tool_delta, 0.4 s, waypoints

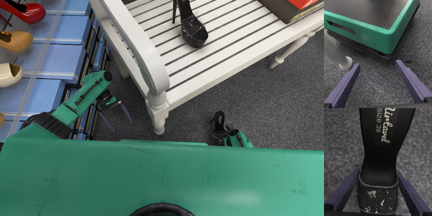R 320 874 182, -14 88 46, 96 0 28, 77. L -189 709 191, 40 69 -60, -86 5 -51, 80. Camera 927, 0 93 36, 100 0 0

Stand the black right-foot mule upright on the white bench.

R537523434500501500490 L500500500
